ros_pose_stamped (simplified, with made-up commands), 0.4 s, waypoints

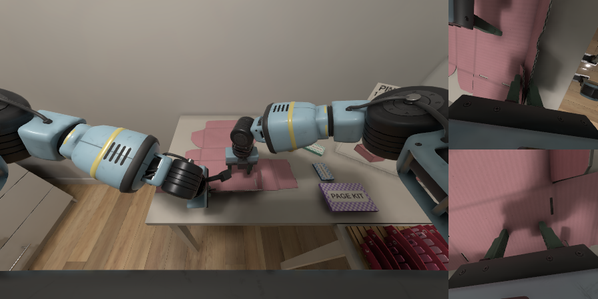R 524 -61 15, 0 0 -100, 4 -100 0, 64. L 424 57 43, 33 -15 -93, -94 -3 -33, 14. Base. Head 0 48. Camera 186 -1 517, 67 0 -74, 0 -100 0
right_pose: {position: {x: 0.5238, y: -0.0606, z: 0.0147}, orientation: {x: -1.000, y: -0.018, z: -0.001, w: 0.000}}
right_gripper: {position: 0.0638}
left_pose: {position: {x: 0.4241, y: 0.0574, z: 0.0432}, orientation: {x: -0.697, y: 0.692, z: -0.173, w: 0.067}}
left_gripper: {position: 0.0136}
base: {forward: 0.0000, left: 0.0000, turn_left: 0.000}
head: {pan: -0.001, tilt: 0.837}

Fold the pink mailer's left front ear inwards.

right_pose: {position: {x: 0.5230, y: -0.0606, z: -0.0023}, orientation: {x: -1.000, y: -0.019, z: 0.003, w: 0.001}}
right_gripper: {position: 0.0639}
left_pose: {position: {x: 0.4285, y: 0.0600, z: 0.0445}, orientation: {x: -0.697, y: 0.693, z: -0.174, w: 0.065}}
left_gripper: {position: 0.0316}
base: {forward: -0.0001, left: 0.0002, turn_left: 0.000}
